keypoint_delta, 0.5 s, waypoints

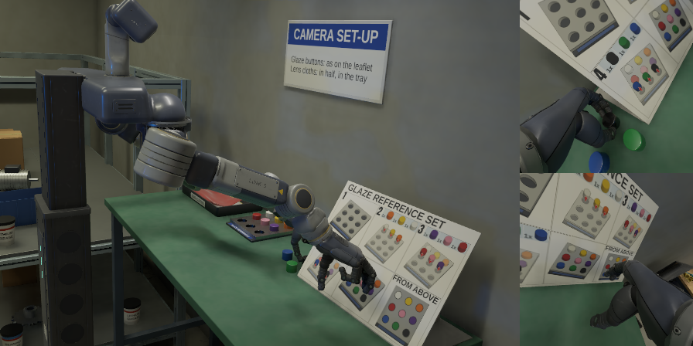R 220 520 1006, 7 100 4, 100 -7 -6, 83, tips 14 -2 124, 23 95 126, 6 95 126, -10 40 66, -22 39 59. L 174 596 1314, 8 100 -4, -100 8 -3, 26, tips 15 -26 124, 24 -68 125, 6 -66 125, -10 -41 58, -22 -41 53. Base. Camera 627, 2 26 97, 100 -6 0

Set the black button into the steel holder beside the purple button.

R500500500505500500496500500t500500500i500499500m500500500r500500500l501500500 L474467538516499499486501496t500494498i500503499m500503499r500500499l500500499 B500500500
